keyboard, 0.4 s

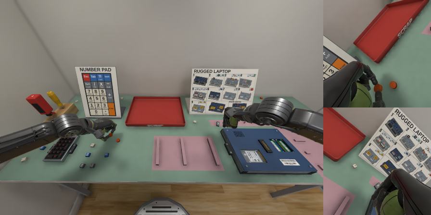R 306 409 326, 0 100 -1, 1 1 100, 0, tips 21 44 80, 17 46 124, 6 43 75, -10 41 66, -23 39 59. L -266 489 321, 0 100 -2, -34 -2 -94, 6, tips 18 -31 107, 18 -61 108, 6 -44 67, -10 -42 59, -21 -40 54. Base. Head 0 42. Camera 1319, 0 67 74, 100 0 0

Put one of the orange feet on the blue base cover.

R> d1 L> d1 x6 B 2 -86 0.1
